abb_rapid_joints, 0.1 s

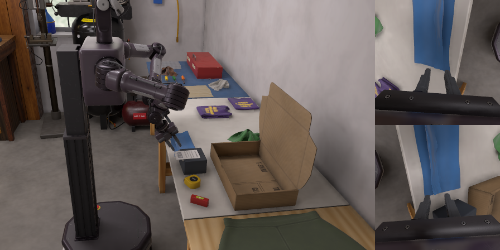R joints 83 32 -121 125 -62 -56 88, 382 -108 55, 53 1 -85, 85 1 53, 30. L joints 81 35 -121 128 -63 -60 88, 368 125 56, 53 0 -84, -84 0 -53, 30. Torso joints 767. Base. Camera 157 -1594 902, 17 89 -43, 99 -17 4
T_ROB_R: MoveAbsJ [83.1,31.5,-121.2,125.2,-62.3,-56.3,88.1], vmax, fine, tool0;
T_ROB_R: g_MoveTo 30.4;
T_ROB_L: MoveAbsJ [81.2,35.3,-121.2,128.2,-63.1,-60.0,87.7], vmax, fine, tool0;
T_ROB_L: g_MoveTo 29.8;
Set_torso [767.4];
Set_base [0.0,0.0,0.0];

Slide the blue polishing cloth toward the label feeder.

T_ROB_R: MoveAbsJ [83.9,31.5,-119.1,127.2,-67.5,-55.2,92.3], vmax, fine, tool0;
T_ROB_L: MoveAbsJ [81.6,34.9,-118.6,130.0,-69.8,-58.8,93.3], vmax, fine, tool0;
Set_torso [768.5];
Set_base [0.1,0.3,0.0];
